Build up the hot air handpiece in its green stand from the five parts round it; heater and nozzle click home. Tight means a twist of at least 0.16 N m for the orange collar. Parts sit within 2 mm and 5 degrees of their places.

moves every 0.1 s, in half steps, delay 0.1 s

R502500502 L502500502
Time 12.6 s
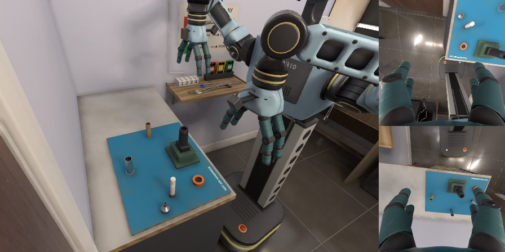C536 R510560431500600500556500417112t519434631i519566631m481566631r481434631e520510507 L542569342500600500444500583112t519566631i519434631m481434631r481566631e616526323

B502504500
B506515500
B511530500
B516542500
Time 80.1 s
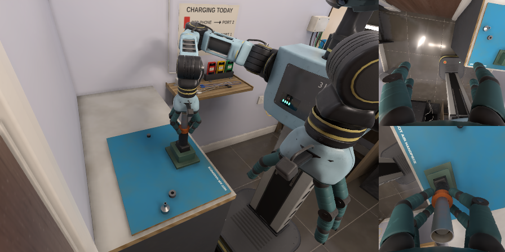C536 R506606397500600500403500474024t519480631i519520632m481520631r481480631e512546473 L551569305500600500444500583112t519566631i519434631m481434631r481566631e624526286

R502498500t500499500i500497499m500499500r500502499
R502498500500504500500t500503499i500491497m500493498r500507497
R502500500500544500500t500507497i500484494m500486495r500512495
R502500500500588500500i500486496m500488496r500512496
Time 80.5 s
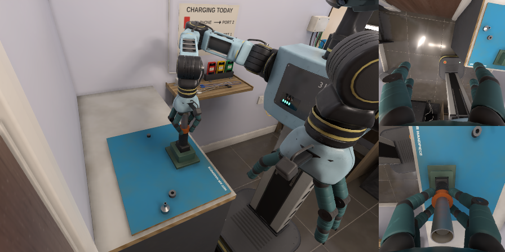C536 R506606397500600500410500456022t519481631i519519631m481519631r481482631e512545473 L551569305500600500444500583112t519566631i519434631m481434631r481566631e624526286

R502500500500620500500i500487496m500489496r500512496
R502498500500632500500t500507498i500486495m500488496r500514495
R502498502500634500500t500508497i500485494m500486495r500516494e500494500
R502498502500634500500t500509497i500484494m500485494
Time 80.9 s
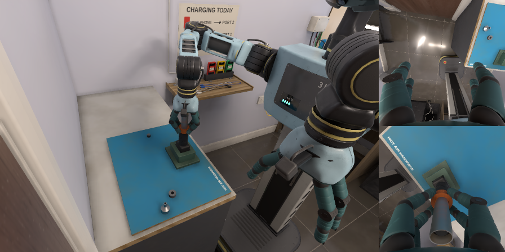C536 R506606397500600500401500516019t519482630i519517631m481517630r481483631e512545473 L551569305500600500444500583112t519566631i519434631m481434631r481566631e624526286

R502498500500634500500
R504498500500634502500
R504498500500634502500
R502498500500634502500e500492500
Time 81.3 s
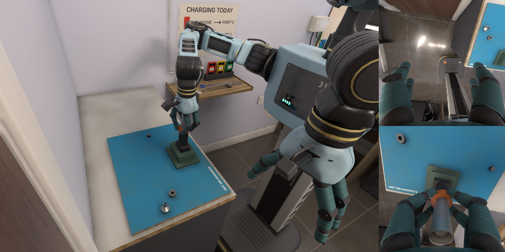C536 R506606397500600500444500583018t519483630i519517631m481517630r481483631e512545473 L551569305500600500444500583112t519566631i519434631m481434631r481566631e624526286

R502498500500636500500
R502498500500636500500
R502500502500634500500
R502498502500634500500e500496496
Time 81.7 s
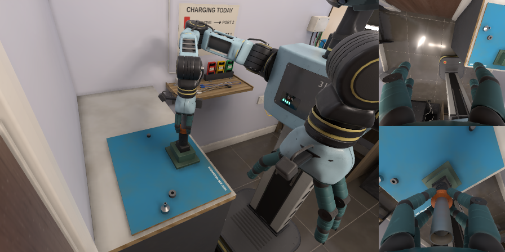C536 R506606397500600500522500597018t519483630i519517631m481516630r481483631e512544473 L551569305500600500444500583112t519566631i519434631m481434631r481566631e624526286

R502498502500634500500
R502498500500634500500
R502498500500634500500
R502498500500634500500e500492496
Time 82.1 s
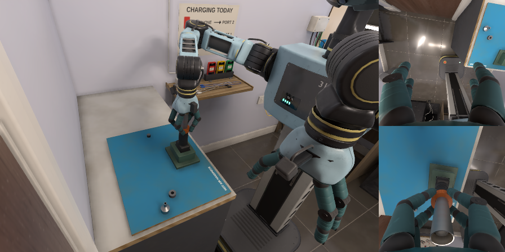C536 R506606397500600500586500551018t519483630i519517631m481516630r481483631e512544473 L551569305500600500444500583112t519566631i519434631m481434631r481566631e624526286

R502498500500634500500
R502498500500634500500
R502498502500634500500
R502498502500634500500e499496494
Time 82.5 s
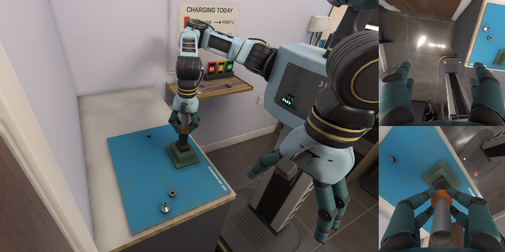C536 R506606397500600500596500472018t519483630i519517631m481516630r481483631e512543473 L551569305500600500444500583112t519566631i519434631m481434631r481566631e624526286

R502498502500634500500
R502498502500628500500
R504498502500590500500
R502498500500546500500
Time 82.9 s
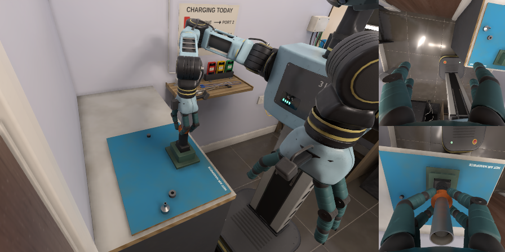C536 R506606397500600500547500411018t519483630i519517631m481516630r481483631e512543473 L551569305500600500444500583112t519566631i519434631m481434631r481566631e625526286

hold
R502498500t499505499i501489496m501491497r501511496
Ri501489496m501491497r501511496
Rt499504499i501492497m501493498r501508497
Rt500502499i500497499m500497499r500503499
R502498502500492500500t501500500i500501500m500501500r500499500
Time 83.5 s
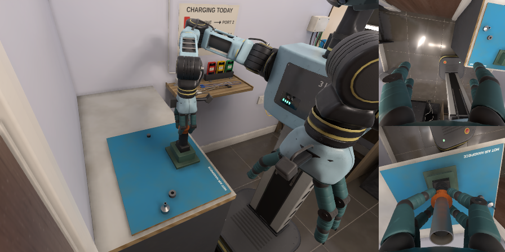C536 R506606397500600500528500404019t519482631i519517631m481517631r481483631e512543473 L551569305500600500444500583112t519566631i519434631m481434631r481566631e624526286

R502498502500454500500t501497500i500503500m500503500r500497500e500496496
R502498502500412500500t500496500i500504500m500505500r500496500
R502498500500380500500
R502498500500368500500t500499500
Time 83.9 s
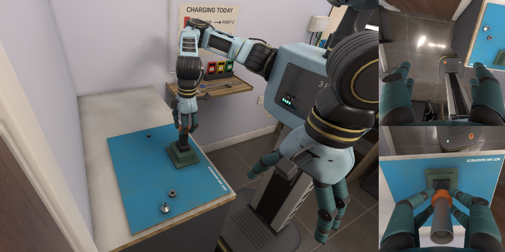C536 R506606397500600500549500413025t519479631i519521631m481520631r481480631e512542473 L551569305500600500444500583112t519566631i519434631m481434631r481566631e624526286

R502500500500364500500t500499500i500503500m500502500r500497500e498502496
R502500502500364500500t500499500m500502500
R502500502500364502500t499498500
R502498502500366502500
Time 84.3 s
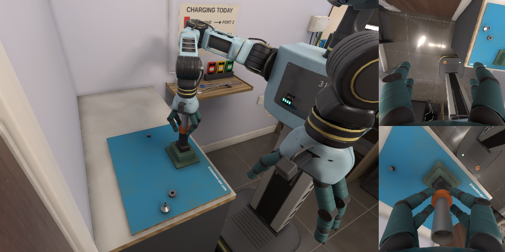C536 R506606397500600500597500476030t519477631i519524631m481523631r481477631e512543473 L551569305500600500444500583112t519566631i519434631m481434631r481566631e624526286

R502498500500366500500e500498500
R502498500500364500500
R502498500500364500500
R502498502500364500500
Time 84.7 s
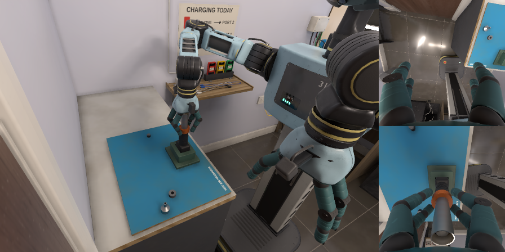C536 R506606397500600500584500555032t518476631i519524631m481524631r481476631e512543473 L551569305500600500444500583112t519566631i519434631m481434631r481566631e624526286

R502500502500364500500e500500500
R502500502500364500500
R502498500500364500500
R502498500500366500500
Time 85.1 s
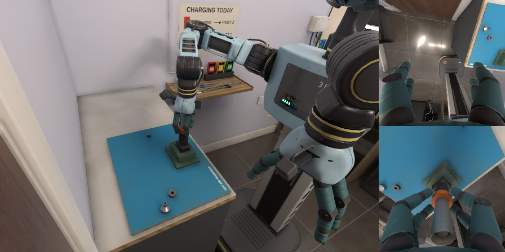C536 R506606397500600500516500599032t518476631i519524631m481524631r481476631e512544473 L551569305500600500444500583112t519566631i519434631m481434631r481566631e624526286

R502500502500366500500
R502500502498364500500e500500500
R502498502498364500500
R502498500500364500500
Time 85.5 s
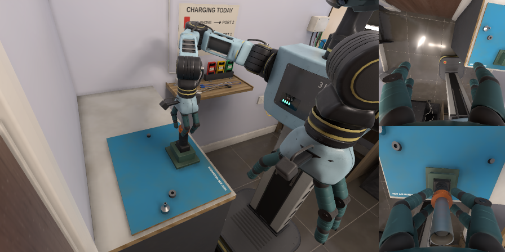C536 R506606397500600500439500579032t518476631i519524631m481524631r481476631e512545473 L551569305500600500444500583112t519566631i519434631m481434631r481566631e624526286

R502498500500366500500
R502500500500364500500t500504500i500494500m500496500r500505500
R502500500500364500500e500498500
R502500502500372500500m500496500r500505500
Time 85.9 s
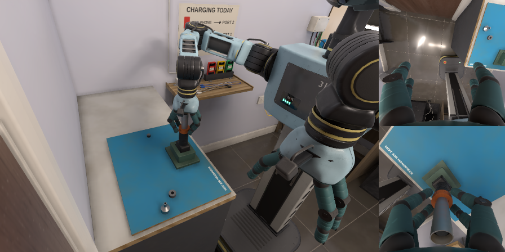C536 R506606397500600500400500509031t518477631i519524631m481524631r481476631e512545473 L551569305500600500444500583112t519566631i519434631m481434631r481566631e624526286

R502498502500410500500t500504500i500494500m500496500r500505500
Ri500494500m500496501r500505500
Rt500499500i500498499m500500501r500501499
R502500500500506500500t500502499i500492497m500494498r500507497
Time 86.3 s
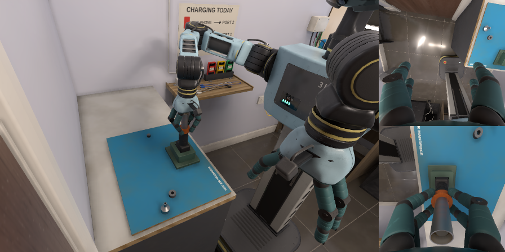C536 R506606397500600500413500451021t518481631i519519632m481519631r481481632e512545473 L551569305500600500444500583112t519566631i519434631m481434631r481566631e624526286

R502500500500544500500t500507497i500486494m500488495r500513495
R502500500500588500500t500510496i500483493m500484493r500517493
R502500502500618500500t500506498i500490496m500491496r500511496
R502498502500630500500t500506499i500488496m500490497r500512496e500494498
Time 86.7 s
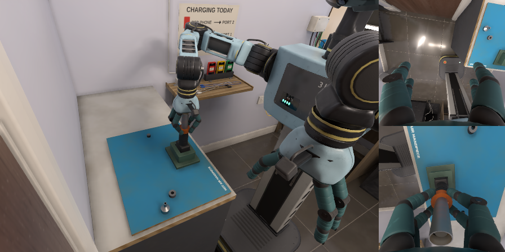C536 R506606397500600500404500472018t518482630i519516631m481517630r481482630e512545473 L551569305500600500444500583112t519566631i519434631m481434631r481566631e624526286

R502498502500632500500t500507498i500487495m500489496r500514495
R502498500500634502500t500508498i500485494m500487495r500515495
R504500500500634502500m500486495
R504498500500634500500e500494498
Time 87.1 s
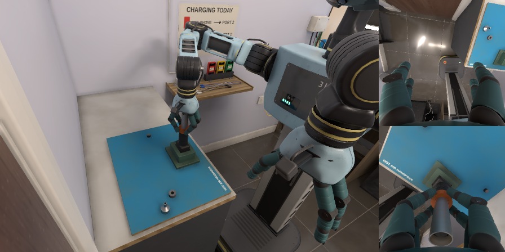C536 R506606397500600500413500549018t519483630i519517631m481517630r481483630e512545473 L551569305500600500444500583112t519566631i519434631m481434631r481566631e624526286

R502498502500634500500r500515494
R502498502500634500500
R502500500500634500500
R502500500500632500500
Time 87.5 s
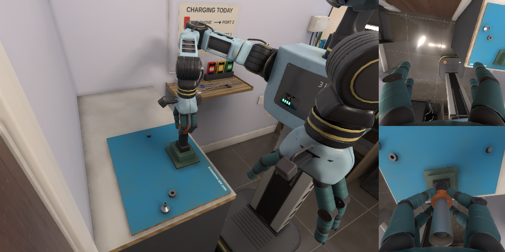C536 R506606397500600500475500597017t519483630i519517631m481517630r481483631e512544473 L551569305500600500444500583112t519566631i519434631m481434631r481566631e624526286

R502498500500632500500e500492496
R502498502500634500500
R502498500500634500500
R502500500500634500500
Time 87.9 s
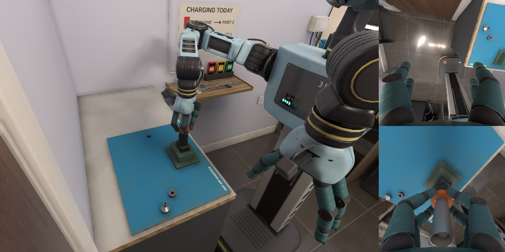C536 R506606397500600500553500585017t519483630i519517631m481517630r481483631e512544473 L551569305500600500444500583112t519566631i519434631m481434631r481566631e624526286

R502498500500634500500e499492494
R502498500500634500500
R502498500500634500500
R502498500500632500500
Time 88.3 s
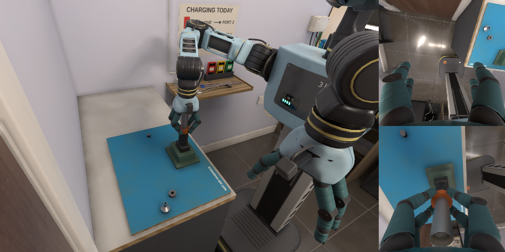C536 R506606397500600499598500520017t519483630i519517631m481517630r481483630e512543473 L551569305500600500444500583112t519566631i519434631m481434631r481566631e624526286

R502500502500632500500
R502500502500626500500t500504499i500490497m500491497r500510497e500492498
R502498502500590500500t500505498i501489496m501489496r501511496
R502498500500548500500t499507498i501488496m501487495r501512496
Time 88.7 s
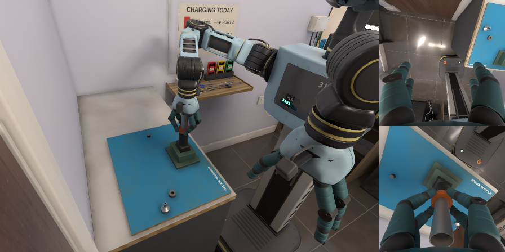C536 R506606397499600500583500444017t519482630i519515630m481517631r481483630e512543473 L551569305500600500444500583112t519566631i519434631m481434631r481566631e624526286

Rt499508497i501486494m501486494r501515494
Ri501487495m501485494
Rm501485494r501515494
Rt500505498i500491497m500489496r500512496
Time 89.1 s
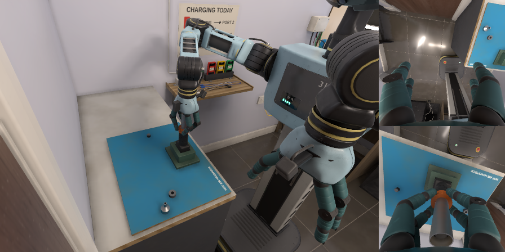C536 R506606397499600500570500429016t519483630i519515630m481517630r481482631e512542473 L551569305500600500444500583112t519566631i519434631m481434631r481566631e624526286

Rt500502500i500497499m500496499r500504499
R502496500t500499500i500501500m500501500r500499500
Rt500497500i500503500m500503500r500497500
Rt500495500i500505500m500505500r500495500
Rt500490500i500512500m500510500r500490500
R502498502t500490501i500513500m500508500r500490500
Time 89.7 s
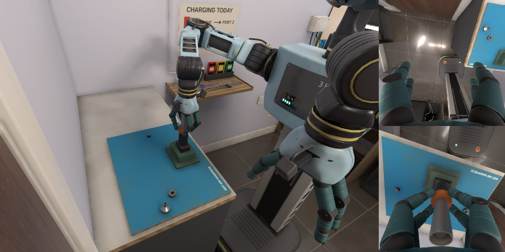C536 R506606397500600500570500428025t519478630i519520631m481521631r481478631e512542473 L551569305500600500444500583112t519566631i519434631m481434631r481566631e624526286

Rt500495501i500508500r500494500
Ri500503500m500502500r500498500
hold
Ri500499500
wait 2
R502482500
R502462500
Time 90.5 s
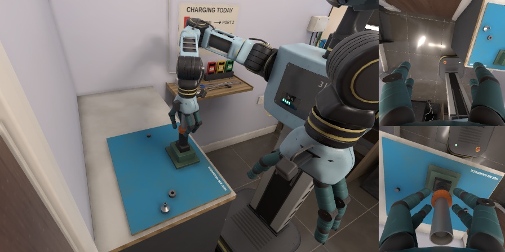C536 R506606397500600500570500428041t519472631i519529631m481528631r481471631e512542473 L551569305500600500444500583112t519566631i519434631m481434631r481566631e624526286

R502432500
R502410496
R495402470
R487414439
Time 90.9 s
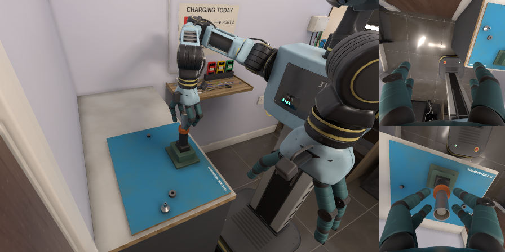C536 R506596397499600500570500428041t519472631i519529631m481528631r481471631e513540473 L551569305500600500444500583112t519566631i519434631m481434631r481566631e624526286

R480456408
R473500388
R473544384
R475568388e481508385
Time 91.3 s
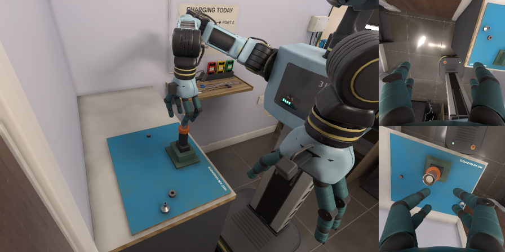C536 R503587384500600501570500428041t519472631i519529631m481528631r481471631e510534459 L551569305500600500444500583112t519566631i519434631m481434631r481566631e624526286

R476584396
R477588400
R477590400
R477592400
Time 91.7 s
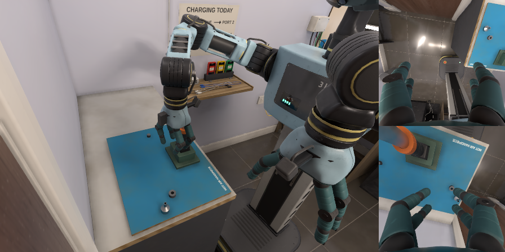C536 R498600364500600501570501428041t519472631i519529631m481528631r481471631e508536439 L551569305500600500444500583112t519566631i519434631m481434631r481566631e625526286

R477592400
R477590404
R480580414
R484568427
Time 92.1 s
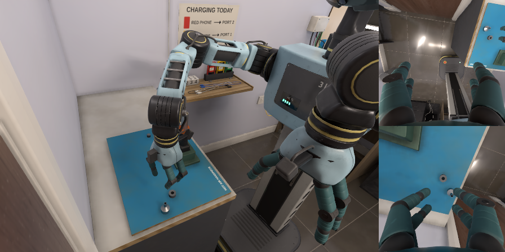C536 R494615347501600501570500428041t519472631i519529631m481528631r481471631e510546420 L551569305500600500444500583112t519566631i519434631m481434631r481566631e625526286

R488548447
R492532467
R496516484
R500508496
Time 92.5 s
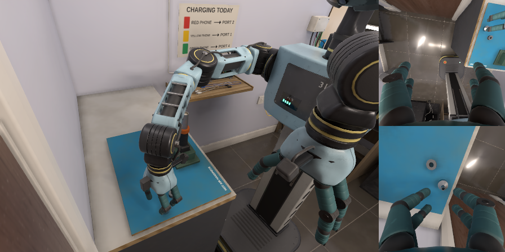C536 R492625336500600501570500428041t519472631i519529631m481528631r481471631e516554407 L551569305500600500444500583112t519566631i519434631m481434631r481566631e625526286

hold
hold
hold
hold
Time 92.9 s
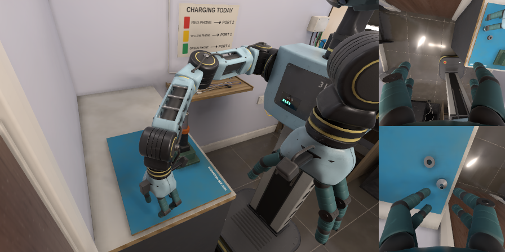C536 R492626335500600500570500428041t519472631i519529631m481528631r481471631e517555406 L551569305500600500444500583112t519566631i519434631m481434631r481566631e625526286

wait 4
R502498502
R502502502
R502516502
R500534504t500505500i500495500m500495500r500505500
R500550504
R500554504t500505500i500495500r500505500
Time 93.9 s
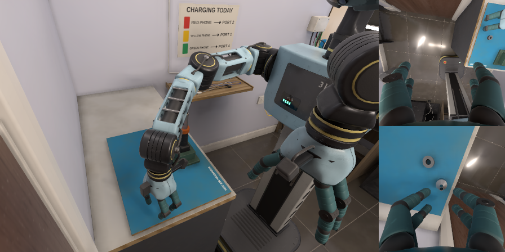C536 R492629335500600500570500428039t519473631i519528631m481527631r481472631e517556405 L551569305500600500444500583112t519566631i519434631m481434631r481566631e625526286

R502546504t500505500i500495500m500496500r500505500
R502532502t500505500i500495500m500496500r500505500
R502518502t500505500i500495500m500496500r500505500
Rt500505500i500495500m500496500r500505500
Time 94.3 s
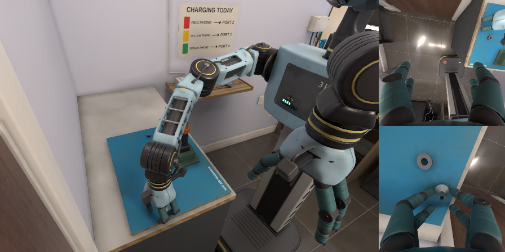C536 R492637335500600500570500428026t519479631i519521631m481522631r481478631e518561404 L551569305500600500444500583112t519566631i519434631m481434631r481566631e625526286

Rt500500499i500501500m500496500r500505500
Rt500500499i500501500m500496500r500505500
Rm500496501r500505500
Rm500496500r500505500
